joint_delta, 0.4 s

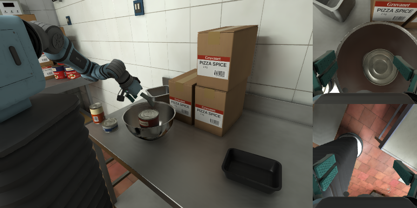R joints -2 145 138 -48 51 -147, 252 -290 373, 0 0 -100, 0 -100 0, 120. L joints -16 52 137 19 -106 90, 277 423 165, 25 45 -86, 88 -47 1, 120. Torso joints 483. Camera 545 -289 521, -25 86 -44, 97 23 -9

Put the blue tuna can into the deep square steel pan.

R500500500499500500500 L369645518529505792500
